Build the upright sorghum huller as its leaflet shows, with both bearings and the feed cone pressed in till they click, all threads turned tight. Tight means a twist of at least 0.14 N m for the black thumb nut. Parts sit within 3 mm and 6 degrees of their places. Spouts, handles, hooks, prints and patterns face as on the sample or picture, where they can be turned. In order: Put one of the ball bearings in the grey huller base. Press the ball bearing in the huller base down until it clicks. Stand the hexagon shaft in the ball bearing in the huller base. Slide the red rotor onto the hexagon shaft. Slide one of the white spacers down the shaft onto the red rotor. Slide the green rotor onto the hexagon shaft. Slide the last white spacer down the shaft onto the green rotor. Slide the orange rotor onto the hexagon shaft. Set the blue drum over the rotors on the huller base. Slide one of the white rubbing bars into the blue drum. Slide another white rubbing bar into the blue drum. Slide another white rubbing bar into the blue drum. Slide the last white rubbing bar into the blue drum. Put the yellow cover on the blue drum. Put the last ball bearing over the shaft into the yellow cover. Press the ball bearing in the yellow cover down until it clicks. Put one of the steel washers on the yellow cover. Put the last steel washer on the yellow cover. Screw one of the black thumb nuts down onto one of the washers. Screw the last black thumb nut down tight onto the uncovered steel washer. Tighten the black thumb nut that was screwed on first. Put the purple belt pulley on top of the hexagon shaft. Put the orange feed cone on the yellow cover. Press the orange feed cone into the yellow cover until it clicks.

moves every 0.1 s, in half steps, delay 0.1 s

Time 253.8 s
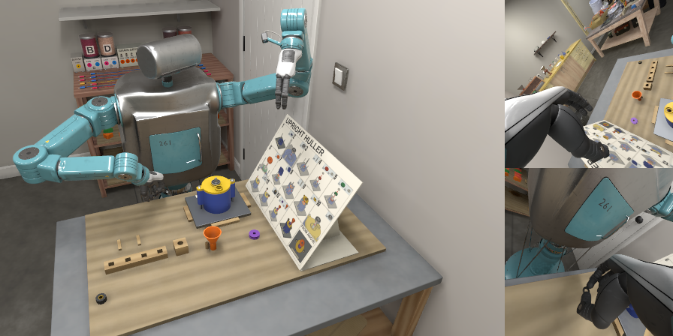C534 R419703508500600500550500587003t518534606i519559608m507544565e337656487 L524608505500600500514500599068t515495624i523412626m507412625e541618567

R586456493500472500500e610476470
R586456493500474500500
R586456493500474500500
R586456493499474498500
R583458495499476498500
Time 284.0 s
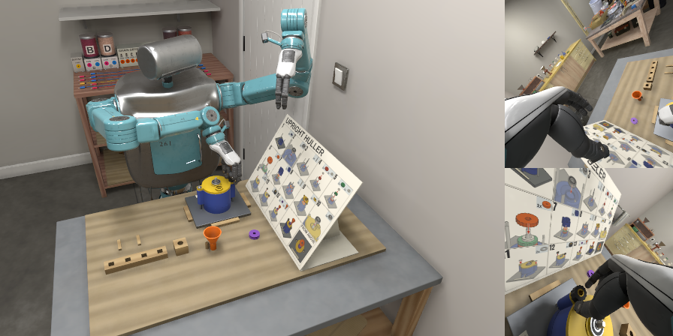C534 R485686513499600500567500426020t514521625i515570625m506544574e407631492 L524608505500600500514500599068t515495624i523412626m507412625e541618567

R519500523t505507500
R492500508t504507499
R468500495t501503500
R469498491t499500500
R485500494t499499500
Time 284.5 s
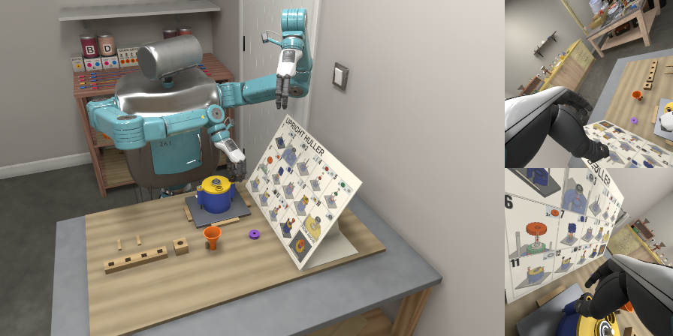C534 R487686516500600499567500426017t516525624i515570625m506544574e410631493 L524608505500600500514500599068t515495624i523412626m507412625e541618567

hold
hold
hold
Rt500503500i500497500
R500502500t500505500i500495500
Rt500505500i500495500
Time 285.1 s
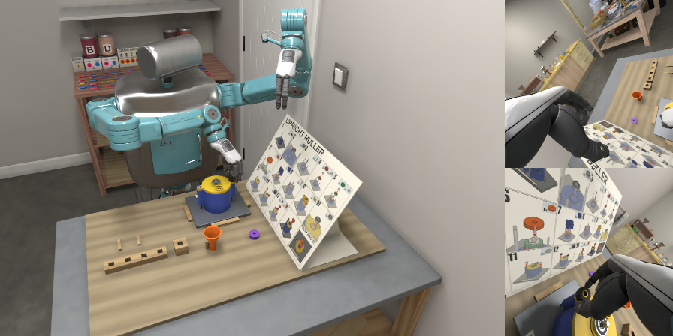C534 R485686516500600500567500426018t515524624i515569625m506544574e408631492 L524608505500600500514500599068t515495624i523412626m507412625e541618567

Rt500505500i500495500
Rt500504499i500495499
Rt501513496i502486495m500500498
Rt502523492i503477491m500500497
Rt503525491i504475490m500500497
Rt502525491m500500497
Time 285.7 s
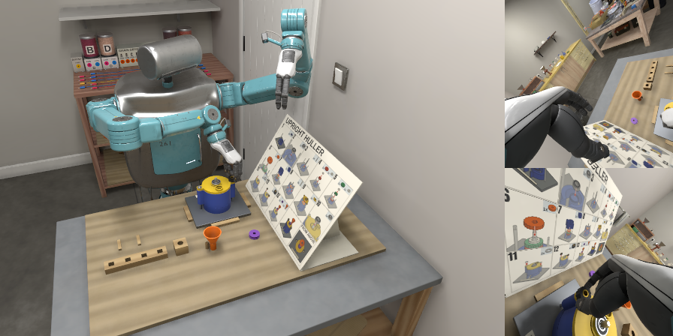C534 R485686516500600500567500426011t515528624i515564625m506544573e408631492 L524608505500600500514500599068t515495624i523412626m507412625e541618567

Rm500500497
Rm500500497
Rm500500497
R498500500500496500500
R498500500500472500500t503525491m500500497e477496486
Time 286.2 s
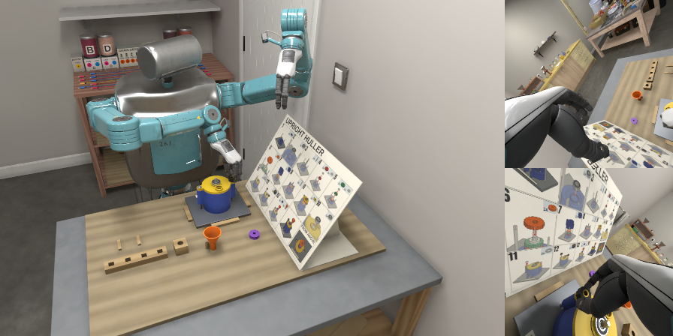C534 R485686516500600500567500426010t515529624i515564625m506544568e408631492 L524608505500600500514500599068t515495624i523412626m507412625e541618567

R500500500500444500500
R500500500500430500500m500500497
R500500500500428500500
R500500500500428500500
R500500502500426500500t500524491m500501498e467514484
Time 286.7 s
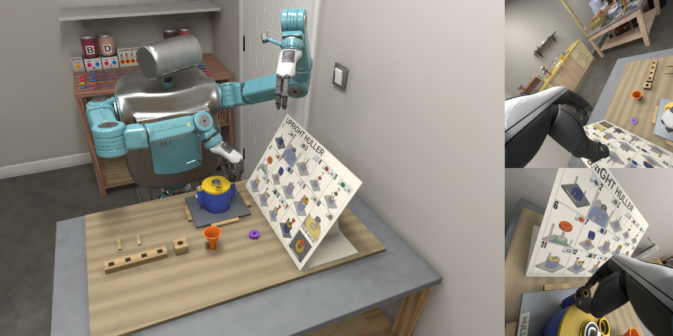C534 R485686516500600499595500469010t517529624i515564625m506544564e399634487 L524608505500600500514500599068t515495624i523412626m507412625e541618567

R500500500500426500500
R500500500500428500500
R498500500500428500500
R498500500500426500500
R500500500500426500500
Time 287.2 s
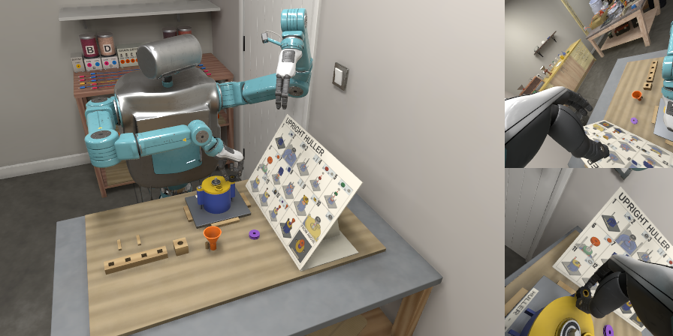C534 R485686516500600500594500533010t516529624i515565625m506545562e394640484 L524608505500600500514500599068t515495624i523412626m507412625e541618567

R500500500500432500500
R500500502500456500500
R500500502500482500500
hold
hold
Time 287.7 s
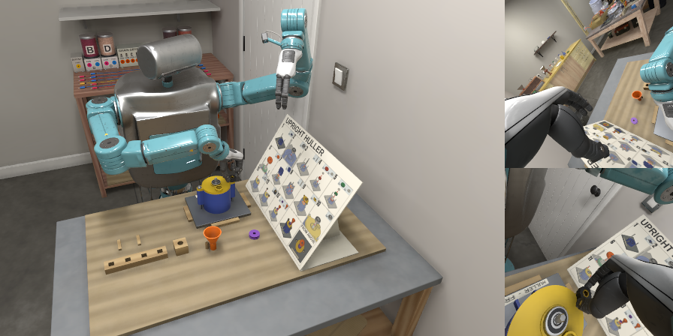C534 R485686516500600500574500567011t515529624i515564625m506545562e399647486 L524608505500600500514500599068t515495624i523412626m507412625e541618567

hold
Rt501513496i502487496
Rt500501500i500500501
Rt500499500i500501500
R498500500t500499500i500501500
Rt500499499i500502499
Rt500498500i500502500
R500500500t500492500i500508500m500499504
Rm500498507
Ri500505500m500499508
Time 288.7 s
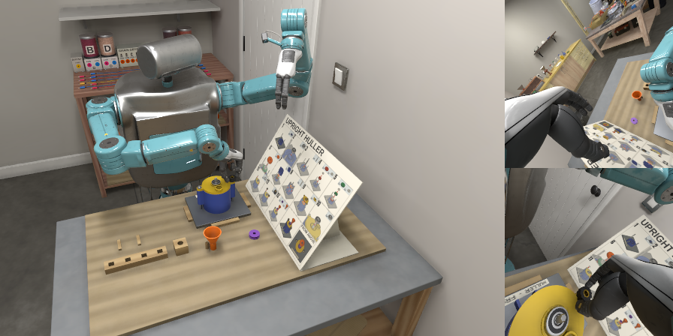C534 R485686516500600500574500567018t515524624i515570625m506545563e399647486 L524608505500600500514500599068t515495624i523412626m507412625e541618567

Rm500499507
Rm500500505
hold
hold
Rm500500501
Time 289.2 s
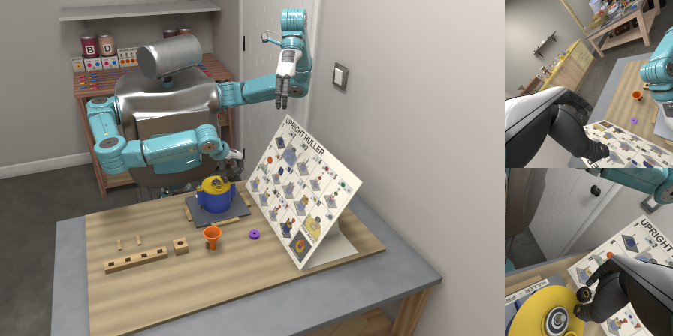C534 R485686516500600500574500567025t515519624i515575625m506543573e399646486 L524608505500600500514500599068t515495624i523412626m507412625e541618567

R500494500
R500486500
R500468500
R500448500
R500432498
R500428498e505456505
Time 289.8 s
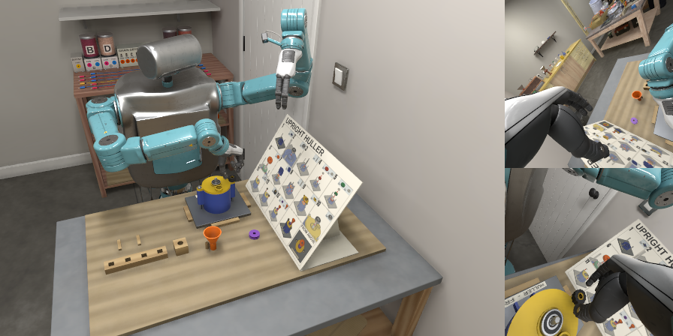C534 R485679516500600500574500567025t515519624i515575625m506543574e400643486 L524608505500600500514500599068t515495624i523412626m507412625e541618567

R500438500e505460505
R500458502e503472505
R500478502
R500490500
hold
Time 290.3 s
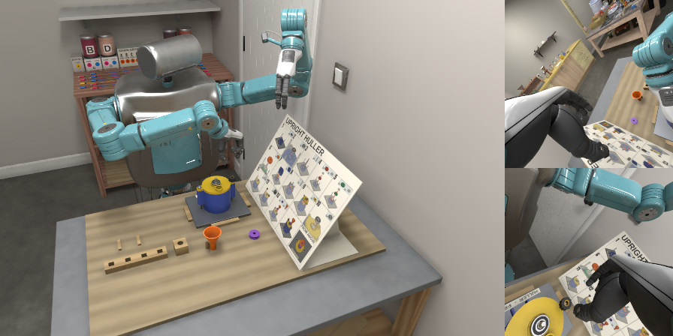C534 R485666516500600500574500567025t515519624i515575625m506543574e401635488 L524608505500600500514500599068t515495624i523412626m507412625e541618567

hold
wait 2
R500502500
L500502500
Re500496502 Le503498505
Re497492505 Le504494507
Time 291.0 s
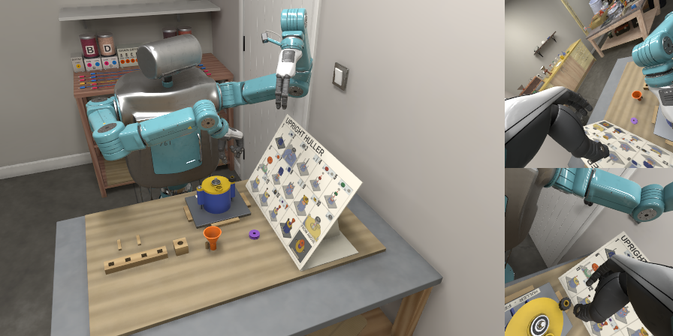C534 R485666516500600500574500567025t515519624i515575625m506543574e401635488 L524608505500600500514500599068t515495624i523412626m507412625e541618567

R500502500 L500500500
Re497490505 Le506494512
Re496486507 Le505490514
Re496482509 Le507486516
Re496486509 L500502502e507488516
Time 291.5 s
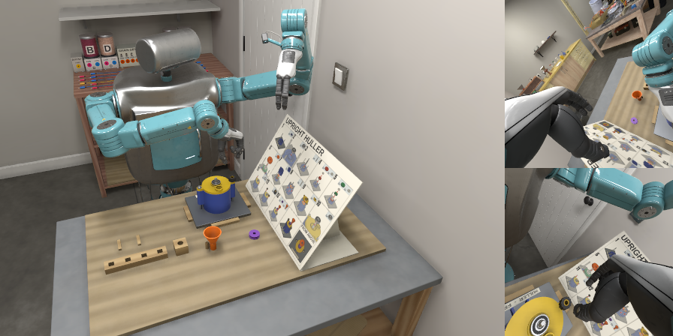C534 R485666515500600500574500567025t515519624i515575625m506543574e400632489 L524608505500600500514500599068t515495624i523412626m507412625e542616570

Re495484511 Le506488518
Re495480513 Le506486518
Re497480514 Le506484520
Re497480514 Le505482522
Re497478514 Le505480522
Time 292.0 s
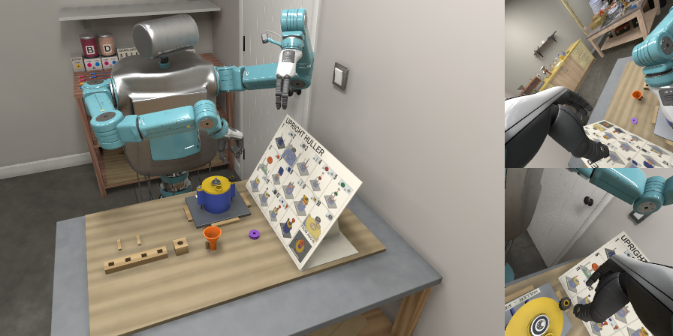C534 R485666516500600500574500567025t515519624i515575625m506543574e399628492 L524608505500600500514500599068t515495624i523412626m507412625e544612574

Re497478514 Le503480521
Re499480514 Le503480521
Re499480514 Le503480521
Re499478514 Le502478519
Re499478514 Le502478519
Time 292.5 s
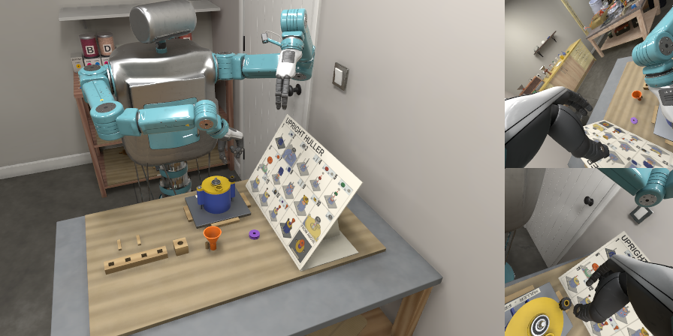C534 R485666516500600500574500567025t515519624i515575625m506543574e398622496 L524608505500600500514500599068t515495624i523412626m507412625e545607580

R500500500e499478514 Le502478519
Re501480515 Le502478519
Re501480515 Le500478516
R500500500e501480515 L500498500e500478516
Re501480515 Le500478516
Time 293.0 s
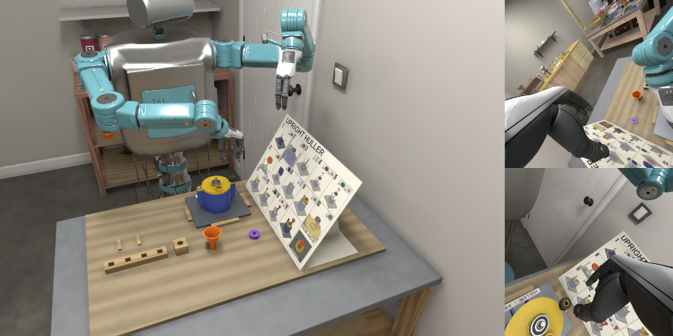C534 R485666516500600500574500567025t515519624i515575625m506543574e398617500 L524608505500600500514500599068t515495624i523412626m507412625e545601585

Re501480515 Le500476516
Re503480515 Le501478515
Re501484513 Le499482512
R500500500e502488511 Le500486510
R500498500e501490506 L500500500e500488508
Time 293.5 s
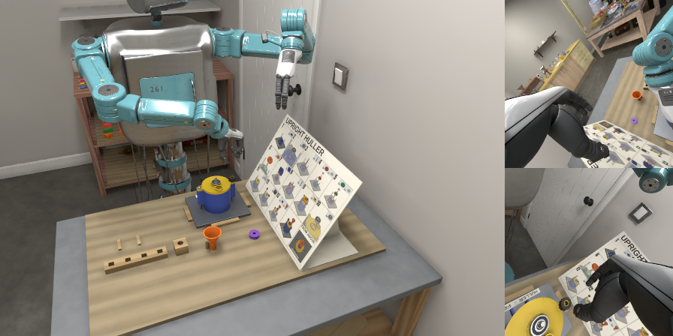C534 R485666516500600500574500567025t515519624i515575625m506543574e399612503 L524608505500600500514500599068t515495624i523412626m507412625e545595588

Re501490506 Le501490506
hold
L500496500
L500498500
hold
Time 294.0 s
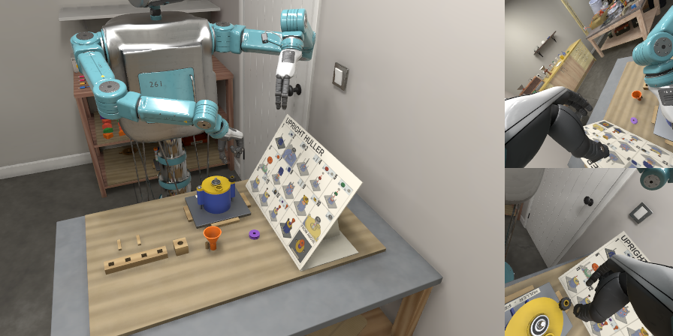C534 R485666516500600500574500567025t515519624i515575625m506543574e399610505 L524608505500600500514500599068t515495624i523412626m507412625e545593590

hold
hold
Lt500502500i499497500m499505499
Lt500507500i497491500m498522490
Lt500513500i494486499m499537472
Lt500515498i493487498m500536459
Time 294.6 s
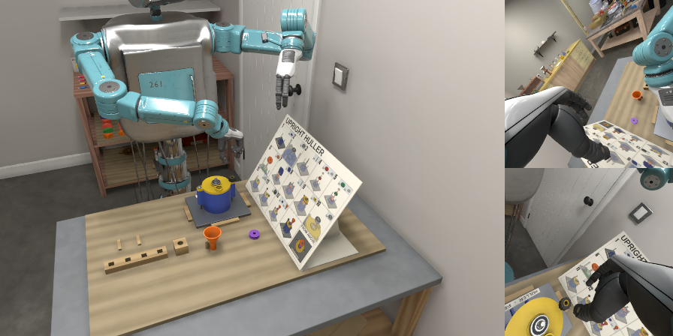C534 R485666516500600500574500567025t515519624i515575625m506543574e399610505 L524608505500600500514500599068t515499625i522406626m505427620e545593590

Lt500510498i495492498m503521461
hold
Lm500501491
Lm500500497
hold
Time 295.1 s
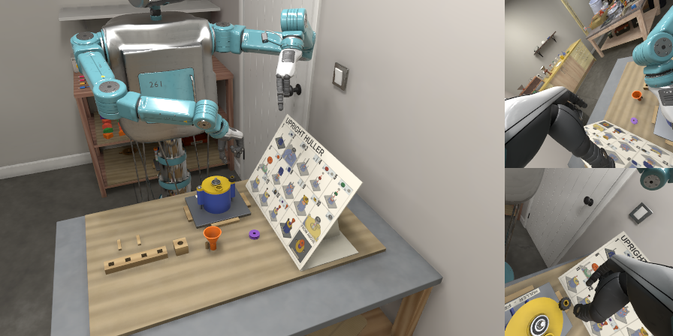C534 R485666516500600500574500567025t515519624i515575625m506543574e399610505 L524608505500600500514500599071t515512623i516395624m506456575e545593590

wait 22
L512504503t500491502i499509502
L529510507t500486502i499514502
L556522513t500484501i500516501
L578530518t500488500i500511500
L595538522500498500500t500490500i500510500
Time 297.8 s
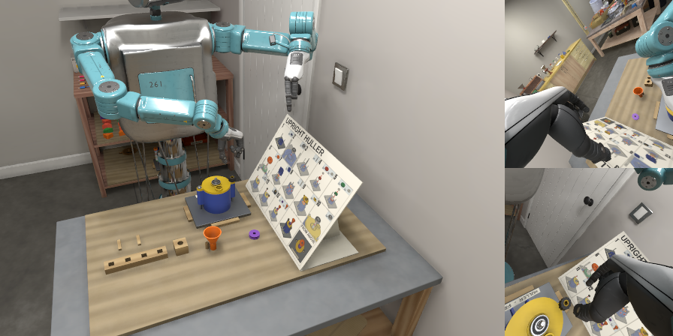C534 R485666516500600500574500567025t515519624i515575625m506543574e399610505 L532611507500600500514500599049t515497625i515411626m506456574e546594592

L601542524t500488500i500511500e507508539
L601550526500496500500t500488500i500511500e506508536
L594560528500496500500t500497500i500502500e504514534
L585572530500496500500t501492499i501507499m500500498e504516536
L575580532500496500500t500499500i500503500m500501500e502520533
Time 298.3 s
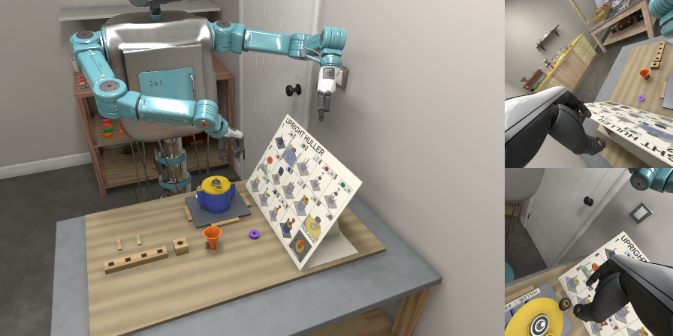C534 R485666516500600500574500567025t515519624i515575625m506543574e399610505 L557624513500600500511500599030t515484625i515422626m506456574e548598602

L557590536500496498500t500497500e502522537
L543600537500496498500t500496499i500505499m500501500
L526606537500494500500t500499500i500499500m500499500
L514608536500494500500i500499500m500499500
L504610534500494500500
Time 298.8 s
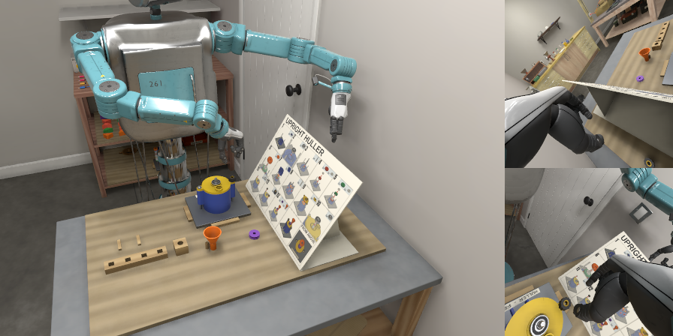C534 R485666516500600500574500567025t515519624i515575625m506543574e399610505 L569649522500600500507500600023t515479624i515427625m506457574e548603612

L503610531500494500500
L501612529500494500500
L500614527500494500500
L497614522500494500500
L495612519498494500500
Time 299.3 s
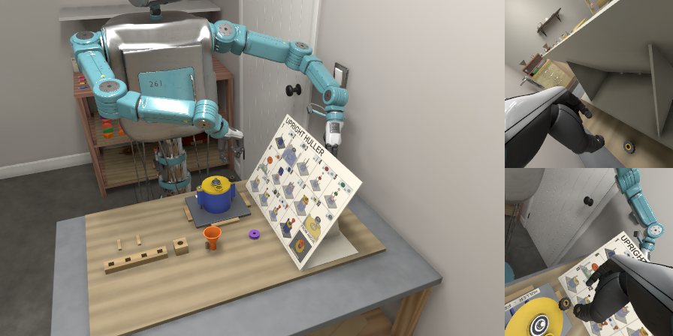C534 R485666516500600500574500567025t515519624i515575625m506543574e399610505 L570679530500600500502500600025t515480624i515426625m506456574e547611617

L494608515498494500500e489538487
L495600513
L496576507500498500500
L497552505
L500528502
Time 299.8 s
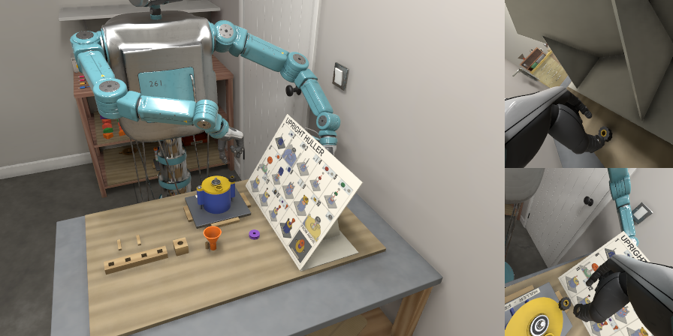C534 R485666516500600500574500567025t515519624i515575625m506543574e399610505 L569703533499600500498500600025t515480624i515426625m506456574e543621614

L498514501
L500504500
hold
hold
L500500500
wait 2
L500510500
L502520500500498498500
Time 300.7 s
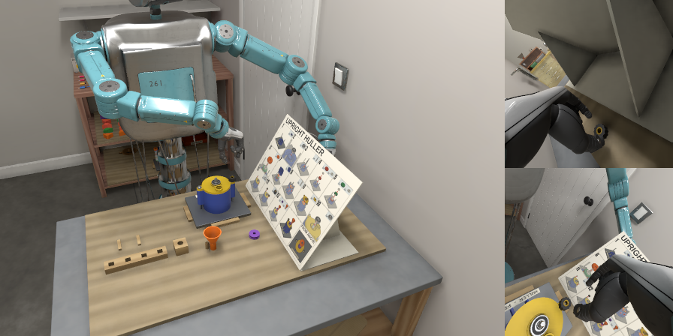C534 R485666516500600500574500567025t515519624i515575625m506543574e399610505 L569706534500600500498500600025t515480624i515426625m506456574e542624613

L502526500
L501528502
L502522500
L500514500
hold
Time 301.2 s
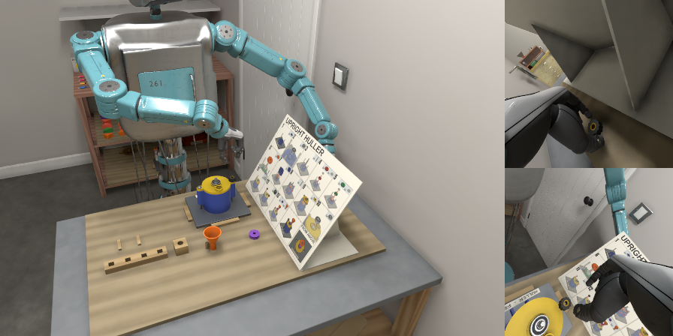C534 R485666516500600500574500567025t515519624i515575625m506543574e399610505 L569712534500600500497500600025t515480624i515426625m506456574e540627611

hold
hold
Lt500495500i500505500
hold
Lt500495500i500505500
Lt500496500i500505500
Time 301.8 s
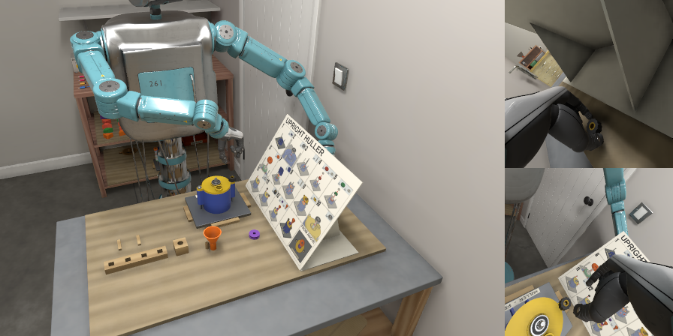C534 R485666516500600500574500567025t515519624i515575625m506543574e399610505 L569713534501600500497500600019t515476624i515430625m506456574e540628611

Lt500496500i500505500
Lt500496500i500505500
Lt500496500i500505500
Lt500499499i500502499
Lt500495498i501506498m500500499
Lt500491497i501509497m500500497
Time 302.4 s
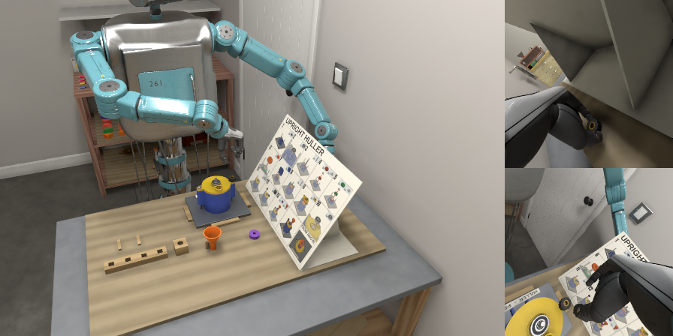C534 R485666516500600500574500567025t515519624i515575625m506543574e399610505 L569713534501600500497500600013t515473624i515434625m506456574e540628611

Lt501489498i501510498
Lt501490498m500500497
Lm500500497
Lm500500497
Lm500500497
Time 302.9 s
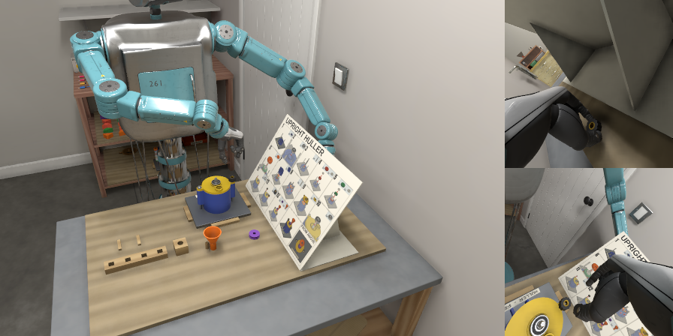C534 R485666516500600500574500567025t515519624i515575625m506543574e399610505 L569713534500600500497500600011t515472624i515436625m506456569e540628611

R498498500 L500498500
R493492494 L500488500m500500497
R487480485 L500470498
R472462471500504500500 L501442496m500500497
R459446457500508500500 L501416494
